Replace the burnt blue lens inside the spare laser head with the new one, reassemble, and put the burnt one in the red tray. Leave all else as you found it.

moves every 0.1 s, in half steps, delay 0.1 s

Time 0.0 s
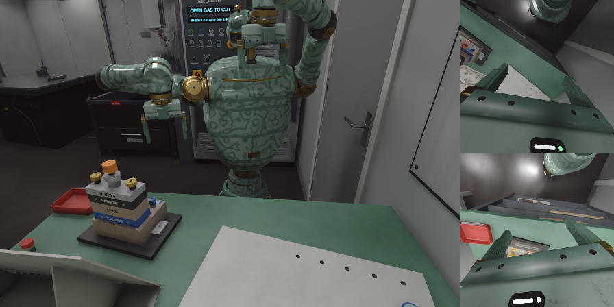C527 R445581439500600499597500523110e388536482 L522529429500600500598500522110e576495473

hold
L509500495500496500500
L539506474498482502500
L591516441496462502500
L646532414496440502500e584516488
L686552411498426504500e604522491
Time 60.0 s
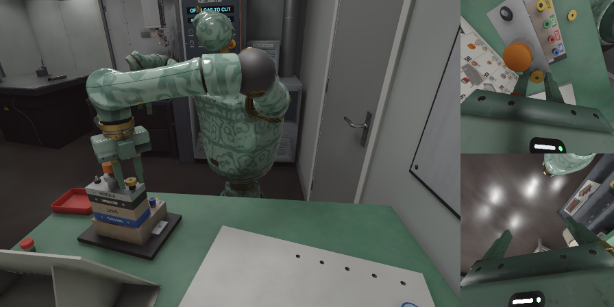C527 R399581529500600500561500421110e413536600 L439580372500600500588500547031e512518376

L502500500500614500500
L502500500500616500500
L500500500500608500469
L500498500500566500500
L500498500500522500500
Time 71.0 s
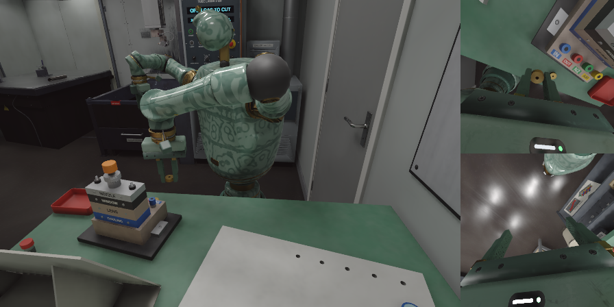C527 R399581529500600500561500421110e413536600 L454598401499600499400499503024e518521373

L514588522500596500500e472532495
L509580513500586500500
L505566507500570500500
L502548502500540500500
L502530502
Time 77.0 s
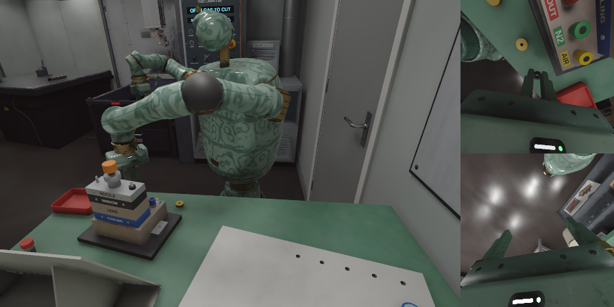C527 R399581529500600500561500421110e413536600 L421612413500600499416500445015e484531386

L502554502500516500500
L502534500
L502520500
L502512500
L500506500
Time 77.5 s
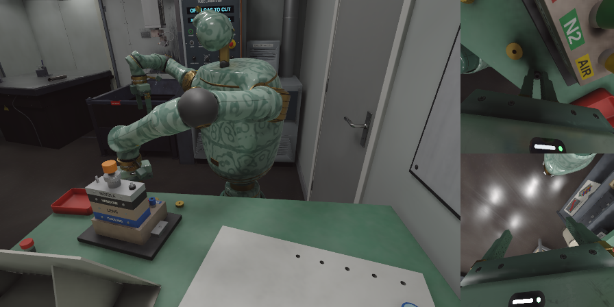C527 R399581529500600500561500421110e414536600 L421624414500600499411499454015e481539386

hold
hold
L500504500500500500515
hold
hold
hold
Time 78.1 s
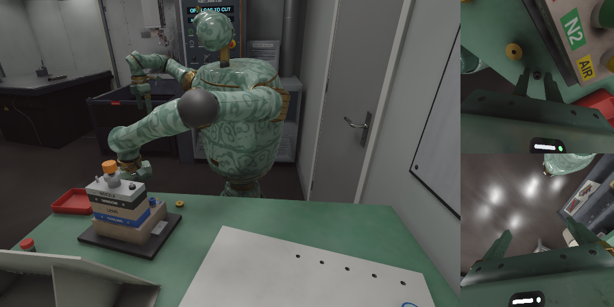C527 R399581529500600500561500421110e413536600 L421624414500600499411499454030e481539386

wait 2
L500488500
L502468498500496500500
L511438495500486500500e523454494
L523412488500474502500
L541398472500466500500
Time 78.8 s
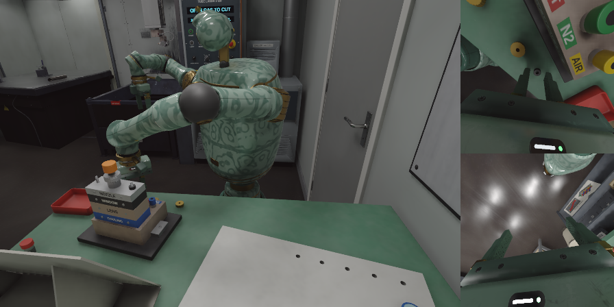C527 R398581529500600500561500421110e414536600 L422617413500600499413499450030e483534385

L557396458500462500500
L562402446502460500500
L561406434502460498500
L551414419500460498500
L534424405500460498500
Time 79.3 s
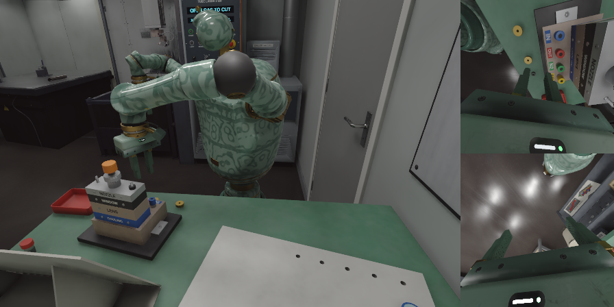C527 R399581529500600500561500421110e413536600 L436590401498600500436499423030e504519378

L515438397500462498500
L499452395500464498500
L492480417500472498500
L492506443498480498500
L495524471498488500500
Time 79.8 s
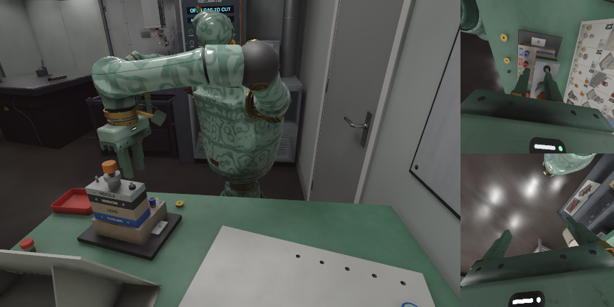C527 R399581529500600500561500421110e413536600 L440575375499600501465500406030e513516377

L499532492498496500500
L500522498
L500512500
L502508500
L502508500500500500470
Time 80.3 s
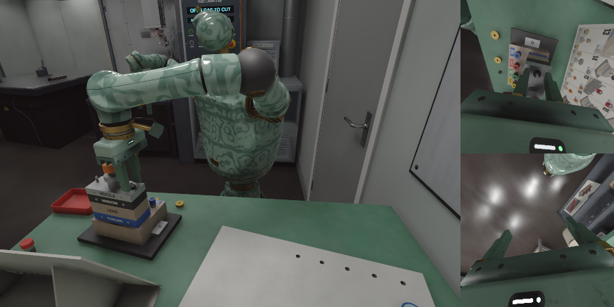C527 R399581529500600500561500421110e413536600 L439581372500600500470499405030e511519376

hold
hold
hold
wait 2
L500492500
L500482500
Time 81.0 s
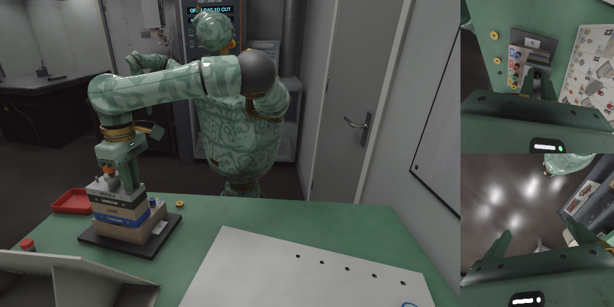C527 R399581529500600500561500421110e413536600 L439582372500600500470499405015e511519375

L500470502
L504464498500502500500
L514478483500510500500
L526502466500518500500e523498494
L540536448500530500500
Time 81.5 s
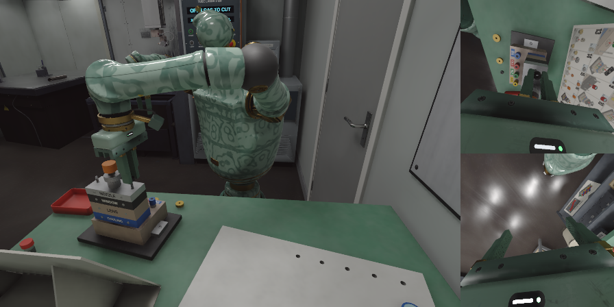C527 R399581529500600500561500421110e413536600 L441576369499600500465499406015e513517376

L551564437500542500500e542548466
L551586437500548500500
L546600442500548500500
L537610454498548500500e527566475
L528614465498548502500
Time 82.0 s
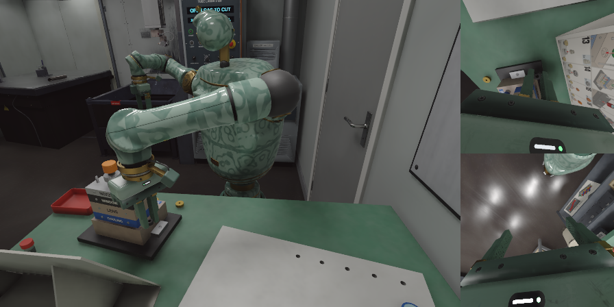C527 R399581529500600500561500421110e413536600 L453598353500600500430500429015e523528369

L518606478498544502500
L509590491498536500500
L504562498500520500500
L502534500500506502500
L500518500
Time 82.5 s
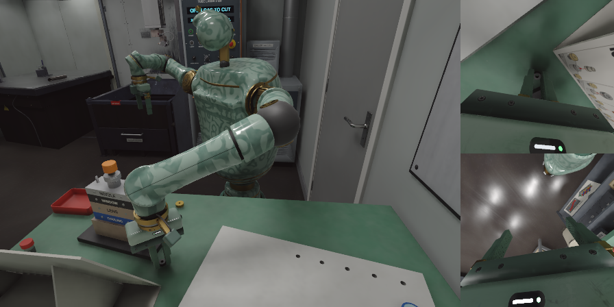C527 R398581529500600500561500421110e413536600 L457622349500600500411500454015e523542366

L500514500500500500500
L500508500
hold
hold
L500506500500500500515
hold
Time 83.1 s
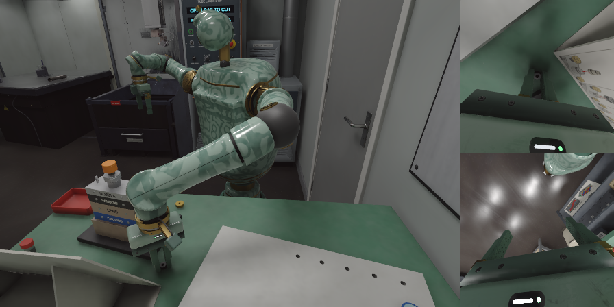C527 R399581529499600500561500421110e413536600 L457624349499600500411499454015e523544366

hold
hold
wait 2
L500488502
L500470502500498500505
L496436504500486500500
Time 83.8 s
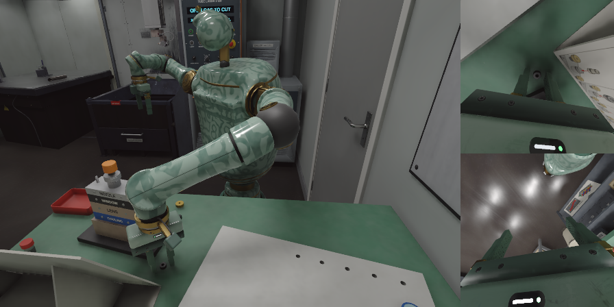C527 R399581529500600500561500421110e413536600 L456622349499600500411499454032e523543366

L491408511500472500515
L478388522500464500500
L464382533500460500516
L451386543500460500500
L442394552502460500510
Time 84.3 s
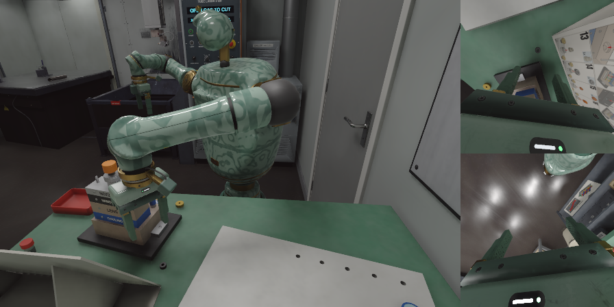C527 R399581529499600500561500421110e413536600 L450595354499600499429499430066e523532368

L434402558502460500500e438444536
L431410563500460498500e433450541
L431418563500462500500e433460543
L436430558500466500500
L454448541500474500500
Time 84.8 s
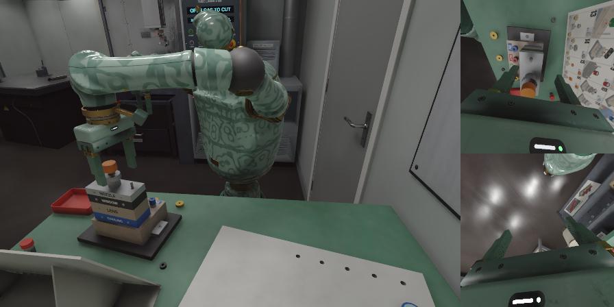C527 R399581529500600500561500421110e413536600 L432570371499600499460499408076e507518378

L473468525500484500500
L489484511
hold
L500500500500500502500
hold
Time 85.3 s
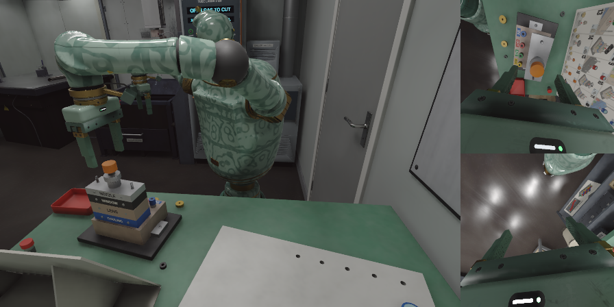C527 R399581529500600500561500421110e414536600 L426564375500600499470499405076e499515384

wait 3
L502500500
hold
hold
L500512500
L502530500502500500500
L502552500
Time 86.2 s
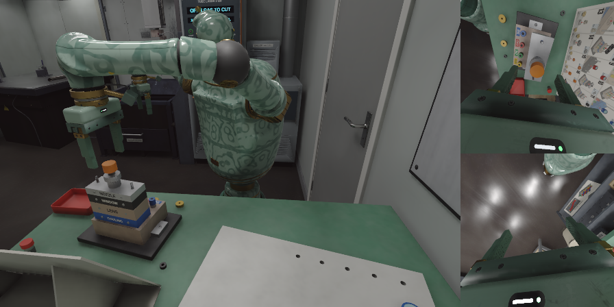C527 R399581529500600500561500421110e414536600 L426565376499600499470499405076e499515383

L502570500
L502572500
L500562500
L500544500
L502530500
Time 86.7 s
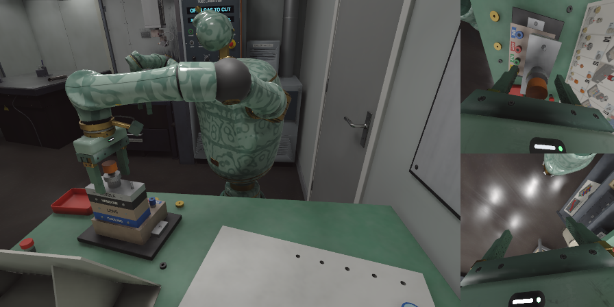C527 R399581529500600500561500421110e414536600 L426582375499600500470500405076e500524378

L502514500500500500500
hold
hold
L502500502500500500460
L502500502500500500460
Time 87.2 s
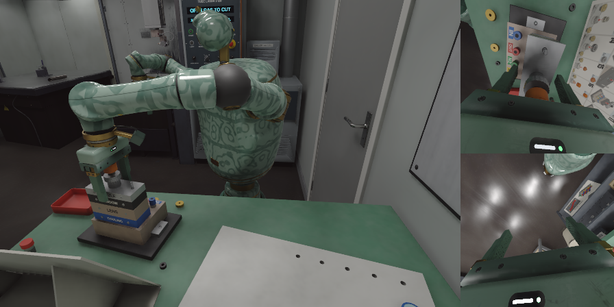C527 R399581529500600500561500421110e414536600 L427587375499600500470500405076e500526377

L500498500500500500460
L500498500500500500490
L500498500500500500490
L502498500500500500490
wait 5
L500488500
L500476498
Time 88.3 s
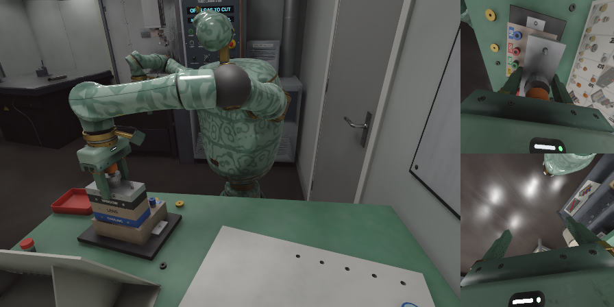C527 R399581529500600500561500421110e414536600 L427587375499600500470500405056e500526377

L500464500
L500460500
L502458500
L504460500500502500500
L521464506500514500500
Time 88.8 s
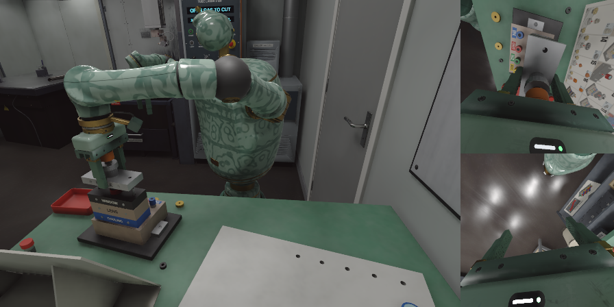C527 R398581529500600500561500421110e414536600 L427578375499600500469500405056e500522379

L545474515500528500500
L574488522500544500500
L596504528500556500500
L605520531500562500500
L607534533500566498500
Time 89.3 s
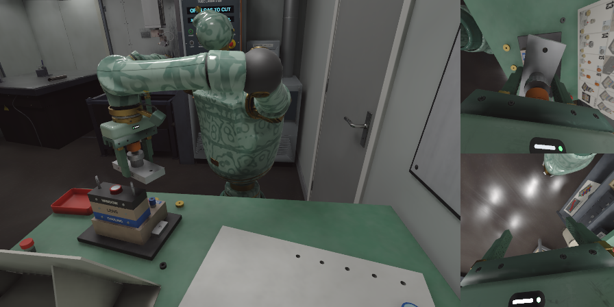C527 R399581529500600500561500421110e414536600 L445576380499600499436499423056e515519375

L601548533502566498500
L594564528502568498500e580532482
L582578524500568498500e568536485
L570588523500566500500e549540489
L552598517500566500500e531546489
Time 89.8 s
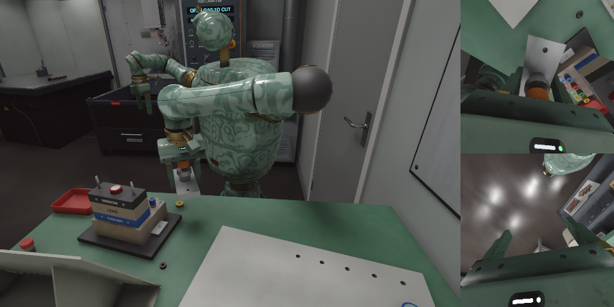C527 R399581529500600500561500421110e413536600 L469594388499600500403499477056e538527369

L539602514500564498500e516558486
L523592508500556500500e505558486
L514578505500546500500e499546492
L506552503500526500500e492532495
L502530500
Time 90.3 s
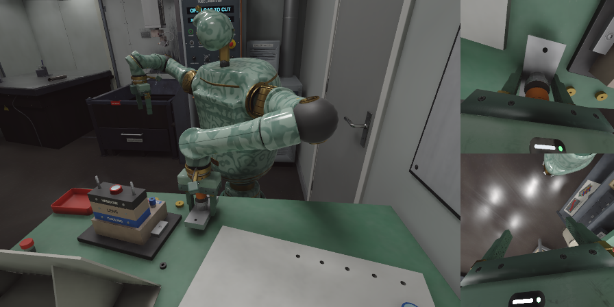C527 R399581529499600500561500421110e413536600 L477620390500600500404500529056e542541366

L500516500
L500510502
hold
L502500500
hold
hold
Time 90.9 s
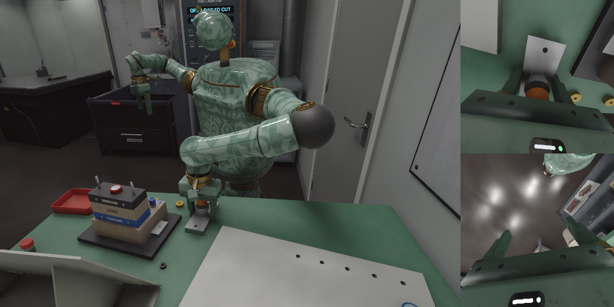C527 R399581529500600500561500421110e413536600 L477624390500600500405500530056e541544365

L500502500500502500521
hold
hold
hold
hold
hold
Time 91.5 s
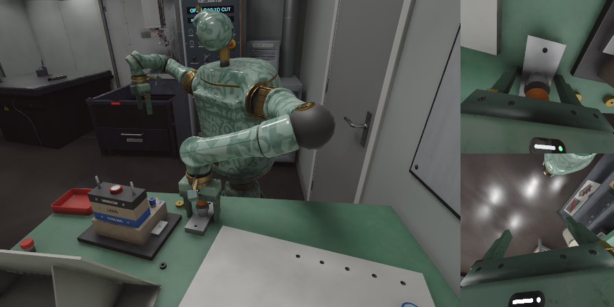C527 R399581529500600500561500421110e413536600 L477624390500600500405500531077e541544365

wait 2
L502490500
L502480500
L500468502
L500454500500494500500
L495430493500472500500
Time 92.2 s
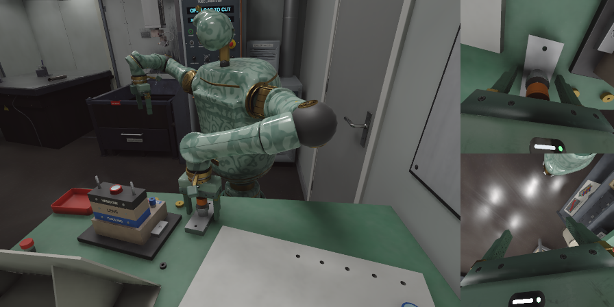C527 R399581529500600500561500421110e413536600 L477620390500600500405500531077e542542366

L487410487502450500500
L471400469500434500500e495460508
L453398453500426498500e473454507
L433412443500424498500e451456507
L414428439500422500500
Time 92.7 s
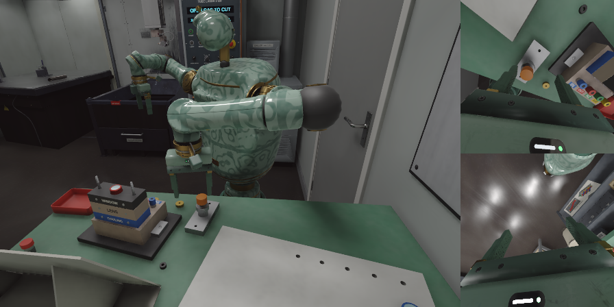C527 R399581529499600500561500421110e413536600 L471596384500600500401500483077e542534367

L397450449500422500500
L383468466500422500500
L376486489498424500500
L381500508498426500500
L404514514498440502500
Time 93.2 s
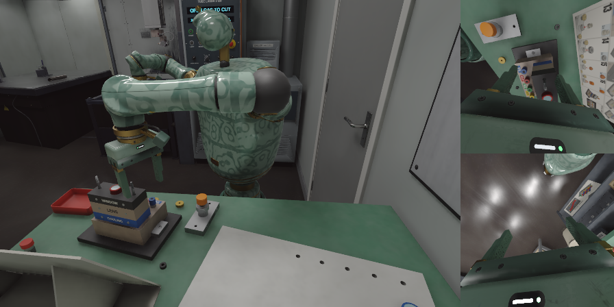C527 R399581529499600500561500421110e413536600 L442583373500600501439501421077e515527371

L434524515498456502500
L467538509498476502500
L490548503
L500552500
L502550500
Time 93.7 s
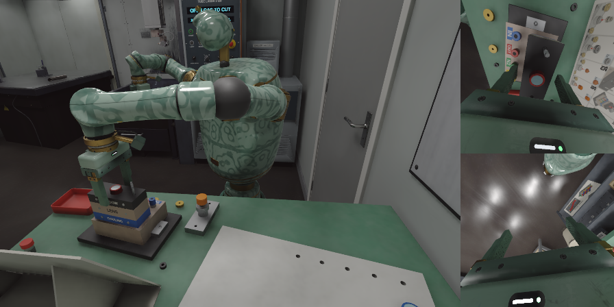C527 R399581529499600500561500421110e413536600 L427591375500600500470500405077e499532375

L502538500
L500524500500500500460
L500510502500500500460
L500502502500500500460
L500502500500500500490
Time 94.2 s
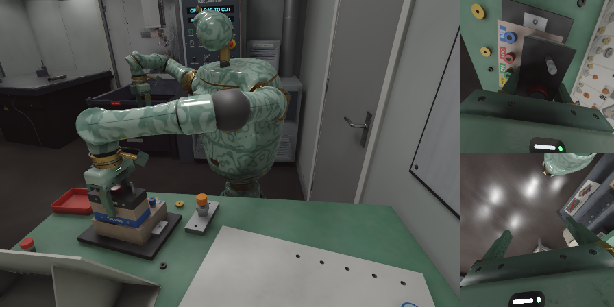C527 R399581529499600500561500421110e413536600 L427600375500600500469500405056e499537374

L502500500500500500490
L502500500500500500490
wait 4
L500492500
L500482500
L500468500
L500454502500500502500
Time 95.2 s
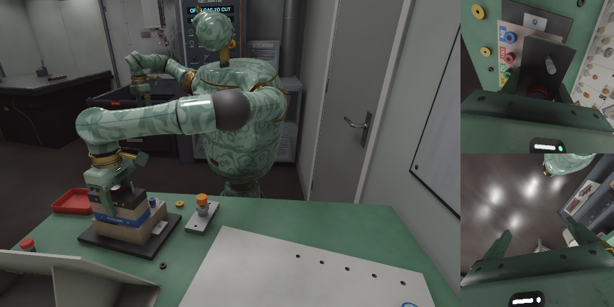C527 R398581529500600500561500421110e413536600 L427599375500600500469500405056e499537374

L500448502
L500448502
L500442500
L502444502
L502448502
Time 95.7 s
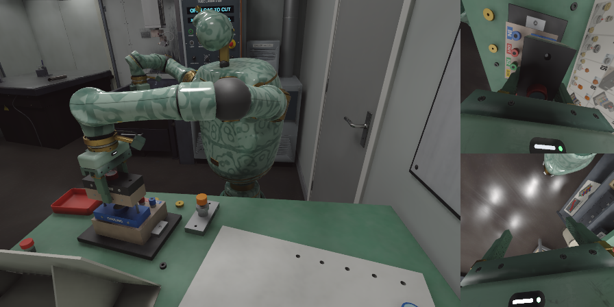C527 R398581529500600500561500421110e413536600 L427588375500600501469500405056e500531375

L500452500
L500450500
L504452500
L519456494
L540464486
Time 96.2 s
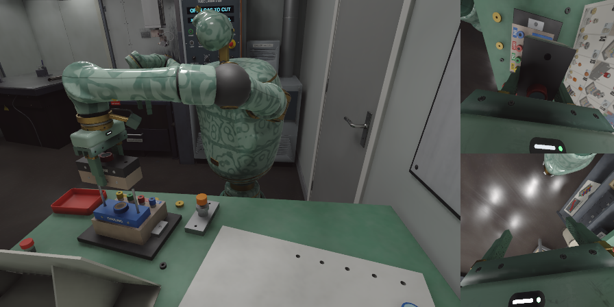C527 R398581529500600500561500421110e413536600 L427576375500600500469500405056e500525378

L567478475
L590488465
L605500458
L609508457e603508476
L607514459e600516482
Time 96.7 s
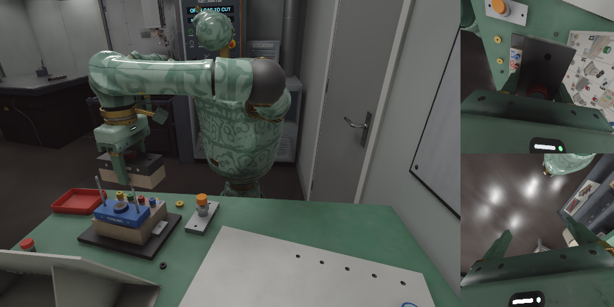C527 R398581529500600500561500421110e413536600 L446573367499600500469500405056e519524371

L605520460e600522488
L605526460e595528494
L603532460e595534500
L600540462e586542503
L596546464e582546508
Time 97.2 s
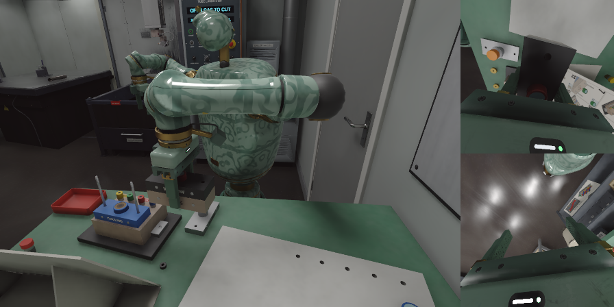C527 R399581529500600500561500421110e413536600 L475581355499600500469500405056e547531369

L592556465e577554512
L584564466e567560513
L573574471
L563584478
L542580486
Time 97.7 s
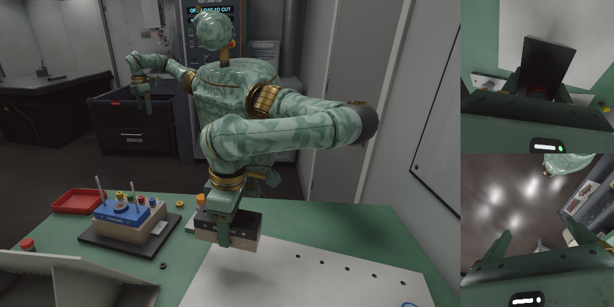C527 R399581529500600500561500421110e413536600 L499599345499600500470500405056e567546372

L523572494
L508548499
L504526502
L502514502
L502508502
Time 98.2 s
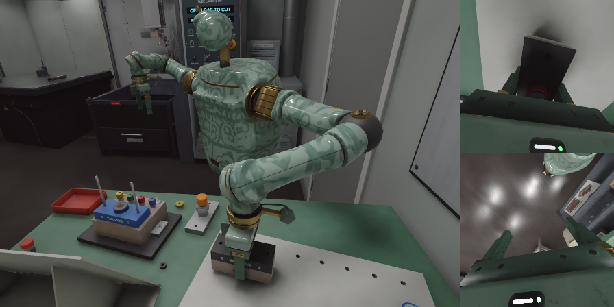C527 R399581529500600500561500421110e413536600 L505617343499600500470500405056e570551374

hold
L500498502
hold
hold
L500504500500500500520
hold
